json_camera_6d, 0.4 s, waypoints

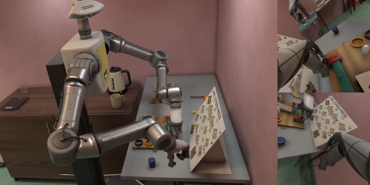R 171 304 1070, 11 89 45, 75 -37 54, 17, tips 16 27 122, 17 75 123, 7 47 80, -11 43 71. L 204 235 1385, 10 88 46, 5 -47 88, 17, tips 16 -28 122, 18 -74 124, 7 -47 80, -11 -44 71. Base. Camera 922, -11 -89 -45
{"right": {"position": [0.171, 0.304, 1.070], "rotation": [-0.647, -0.281, 0.709, 0.755, -0.367, 0.544], "gripper": 0.017, "thumb": [0.016, 0.027, 0.122], "index": [0.017, 0.075, 0.123], "middle": [0.007, 0.047, 0.080], "ring": [-0.011, 0.043, 0.071]}, "left": {"position": [0.204, 0.235, 1.385], "rotation": [-0.993, 0.068, 0.093, 0.050, -0.470, 0.881], "gripper": 0.017, "thumb": [0.016, -0.028, 0.122], "index": [0.018, -0.074, 0.124], "middle": [0.007, -0.047, 0.080], "ring": [-0.011, -0.044, 0.071]}, "base": [0.000, 0.000, 0.000]}

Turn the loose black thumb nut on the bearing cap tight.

{"right": {"position": [0.170, 0.303, 1.070], "rotation": [-0.647, -0.280, 0.709, 0.755, -0.366, 0.544], "gripper": 0.017, "thumb": [0.016, 0.028, 0.122], "index": [0.017, 0.075, 0.123], "middle": [0.007, 0.047, 0.080], "ring": [-0.011, 0.043, 0.071]}, "left": {"position": [0.202, 0.235, 1.386], "rotation": [-0.699, 0.394, -0.597, -0.707, -0.250, 0.662], "gripper": 0.017, "thumb": [0.017, -0.028, 0.122], "index": [0.017, -0.074, 0.124], "middle": [0.006, -0.047, 0.079], "ring": [-0.011, -0.044, 0.071]}, "base": [0.000, 0.000, 0.000]}
